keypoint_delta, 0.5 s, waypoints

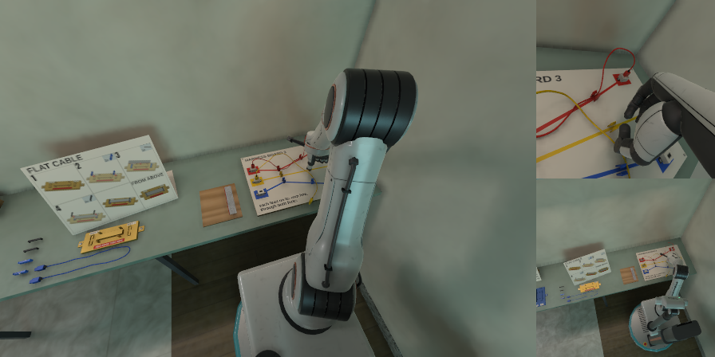R 220 719 656, -4 100 3, 55 0 83, 3, tips 25 49 152, 26 84 154, 9 61 100, -14 57 89, -30 56 80. Base. Camera 1580, 0 78 62, 100 0 0

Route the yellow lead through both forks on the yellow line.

R426520532485499521513498510t500495502i499505502m500501505r500500505l500499504
